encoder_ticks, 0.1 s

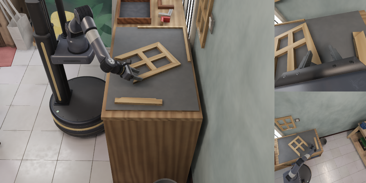R joints 59 52 61 59 67 77, 520 -431 91, 77 25 -58, 31 -95 0, 59. Torso joints 431. Base. Camera 550 -1663 1253, -2 69 -73, 100 2 -1
2724,2641,2745,2725,2809,2926,59,431,0,0,2048

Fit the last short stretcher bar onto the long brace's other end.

2775,2648,2731,2728,2798,2939,59,431,0,0,2048
